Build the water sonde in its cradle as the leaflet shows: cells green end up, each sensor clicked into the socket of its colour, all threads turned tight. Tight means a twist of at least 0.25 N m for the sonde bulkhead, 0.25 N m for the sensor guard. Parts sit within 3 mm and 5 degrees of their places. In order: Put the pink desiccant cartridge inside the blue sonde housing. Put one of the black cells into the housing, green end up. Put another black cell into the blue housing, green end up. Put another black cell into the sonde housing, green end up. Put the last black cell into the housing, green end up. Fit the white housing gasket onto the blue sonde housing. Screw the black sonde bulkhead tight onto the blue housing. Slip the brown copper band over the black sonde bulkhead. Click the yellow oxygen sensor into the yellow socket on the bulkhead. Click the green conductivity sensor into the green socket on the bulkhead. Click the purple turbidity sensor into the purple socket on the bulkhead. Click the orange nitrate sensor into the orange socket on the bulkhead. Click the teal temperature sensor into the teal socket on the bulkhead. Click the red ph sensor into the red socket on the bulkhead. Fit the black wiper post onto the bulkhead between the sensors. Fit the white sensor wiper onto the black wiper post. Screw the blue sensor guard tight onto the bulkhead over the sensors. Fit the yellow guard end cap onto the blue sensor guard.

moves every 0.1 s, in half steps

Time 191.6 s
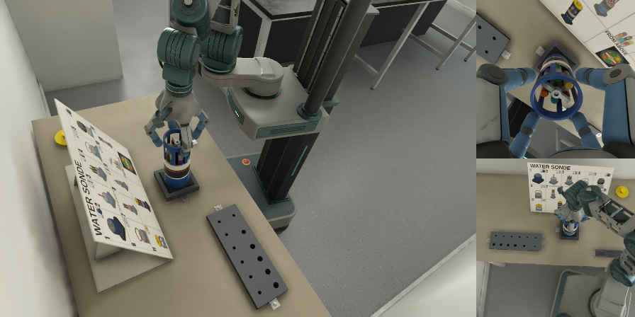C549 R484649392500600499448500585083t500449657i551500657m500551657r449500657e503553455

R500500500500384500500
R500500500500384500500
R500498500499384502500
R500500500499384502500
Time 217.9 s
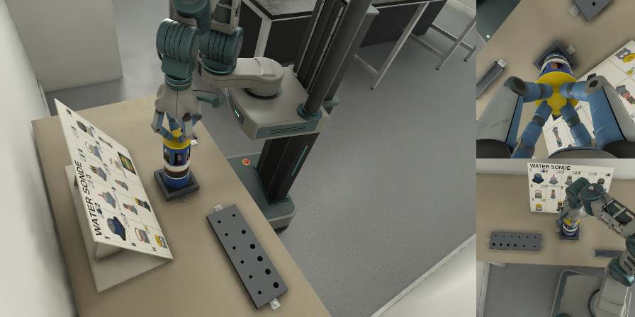C549 R483645393500600500417500445022t500482656i521500657m500522657r480500657e504553457

R497494501t500497500i503500500m500503500r497500500
R497474501t500494500i505500500m500505500r495500500
R502450501t500480500i519500500m500519500r480500500
R513438506t500467500i531500499m500529500r471500500
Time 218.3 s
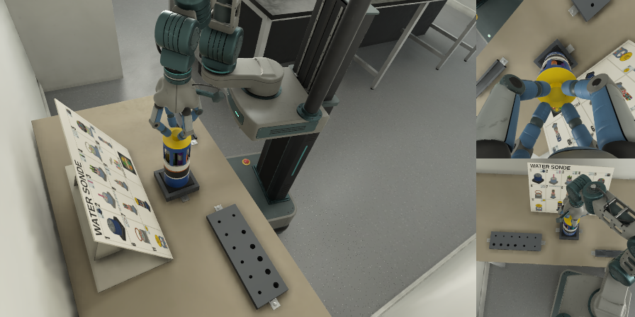C549 R483639393500600499417500445036t500474657i527500657m500528657r474500657e504552459

R523434512t500466500i533500500m500532500r466500500
R541432522t500478500m500522500r476500500
R552432529502502501500i511500500
R547446526
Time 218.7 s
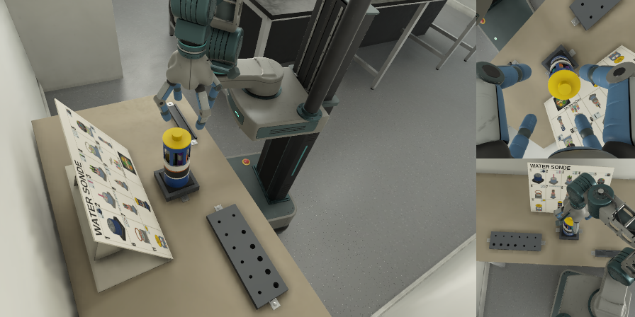C549 R491624397499600499416499445099t500441657i558500657m500558657r442500657e508552468

R536466518
R518484509
R507496504501500498500
hold
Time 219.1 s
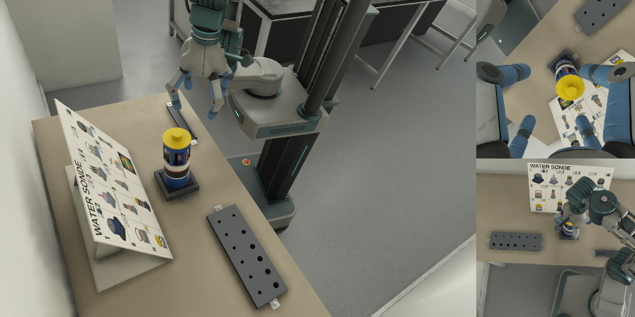C549 R496619400499600500416499445100t500440657i559500657m500559658r440500657e509552471

hold
hold
hold
hold
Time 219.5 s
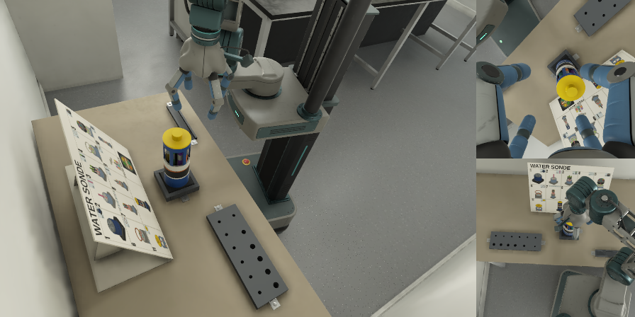C549 R496620400500600500416500446100t500440657i559500657m500559658r440500657e509552471

hold
hold
hold
hold
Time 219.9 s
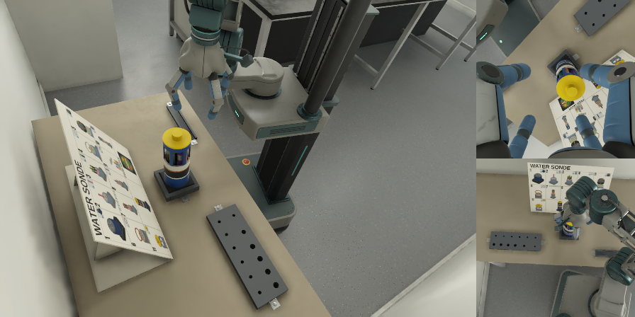C549 R496620400500600500416500446100t500440657i559500657m500559658r440500657e509552471

done
